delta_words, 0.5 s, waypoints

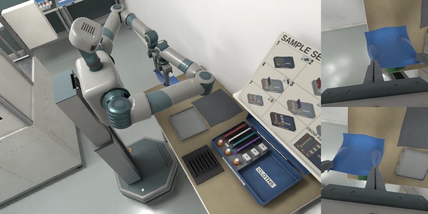R -121 914 958, -5 100 -3, 41 0 -91, 2. L -190 915 1109, -5 100 -2, 41 0 -91, 2. Base. Camera 1078, -14 77 63, 98 18 0

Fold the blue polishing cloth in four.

R left 6 up 4 near 2 tipnear 1 tipleft 2 close 1 L left 6 up 4 near 2 tipnear 1 tipleft 2 B500500500
